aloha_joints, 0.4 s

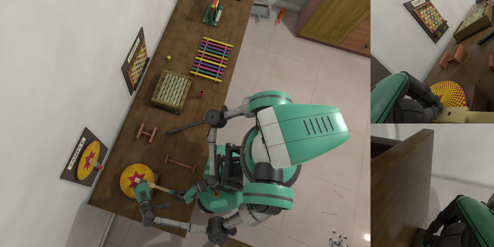R joints 54 -2 -100 91 -18 -65 18, 396 223 53, 84 -12 -52, 16 99 4, 0, tips 15 43 125, 16 54 126, 6 44 71, -10 40 63, -21 39 57. L joints 33 31 -16 70 92 -67 -72, 574 200 68, 19 -38 -90, -39 81 -43, 0, tips 17 -51 122, 25 -54 126, 6 -48 123, -10 -43 56, -22 -42 51. Torso joints 291. Base. Camera 406 316 1413, 0 -35 -94, -99 -15 5
[0.581, 0.539, -0.277, 1.222, 1.606, -1.165, -1.265, 0.00, 0.017, -0.051, 0.122, 0.025, -0.054, 0.126, 0.006, -0.048, 0.123, -0.010, -0.043, 0.056, -0.022, -0.042, 0.051, 0.936, -0.033, -1.748, 1.581, -0.318, -1.138, 0.311, 0.00, 0.015, 0.043, 0.125, 0.016, 0.054, 0.126, 0.006, 0.044, 0.071, -0.010, 0.040, 0.063, -0.021, 0.039, 0.057, 0.291, 0.000, 0.000, 0.000]

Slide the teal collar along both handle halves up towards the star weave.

[0.584, 0.533, -0.282, 1.204, 1.603, -1.165, -1.273, 0.00, 0.016, -0.061, 0.117, 0.022, -0.045, 0.122, 0.006, -0.043, 0.121, -0.011, -0.043, 0.057, -0.021, -0.042, 0.051, 0.943, -0.024, -1.739, 1.572, -0.310, -1.118, 0.308, 0.01, 0.016, 0.047, 0.123, 0.017, 0.048, 0.124, 0.006, 0.044, 0.069, -0.010, 0.041, 0.061, -0.021, 0.039, 0.056, 0.291, 0.000, 0.000, 0.000]
